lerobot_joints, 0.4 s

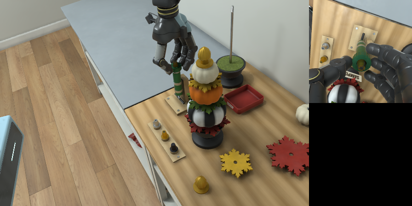R joints -34 40 4 95 -4 45 12, 625 424 180, 0 -1 -100, 88 47 0, 33, tips 0 -27 176, 30 18 176, 0 29 179, -30 19 177. Torso joints 543. Camera 479 -327 730, 5 73 -68, 97 -21 -15
{"j1.pos": -34.1, "j2.pos": 40.2, "j3.pos": 4.1, "j4.pos": 95.5, "j5.pos": -4.3, "j6.pos": 44.7, "j7.pos": 12.3, "grip.pos": 22, "thumb_x.pos": 0.0, "thumb_y.pos": -27.2, "thumb_z.pos": 175.6, "index_x.pos": 30.3, "index_y.pos": 18.2, "index_z.pos": 176.2, "middle_x.pos": 0.0, "middle_y.pos": 29.2, "middle_z.pos": 178.9, "ring_x.pos": -30.3, "ring_y.pos": 19.0, "ring_z.pos": 176.6, "t1.pos": 542.9}

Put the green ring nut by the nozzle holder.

{"j1.pos": -25.4, "j2.pos": 41.2, "j3.pos": 16.0, "j4.pos": 95.3, "j5.pos": -14.5, "j6.pos": 45.6, "j7.pos": -26.1, "grip.pos": 12, "thumb_x.pos": 0.0, "thumb_y.pos": -17.1, "thumb_z.pos": 172.4, "index_x.pos": 30.3, "index_y.pos": 18.1, "index_z.pos": 176.2, "middle_x.pos": 0.0, "middle_y.pos": 19.7, "middle_z.pos": 176.4, "ring_x.pos": -30.3, "ring_y.pos": 18.9, "ring_z.pos": 176.7, "t1.pos": 543.0}
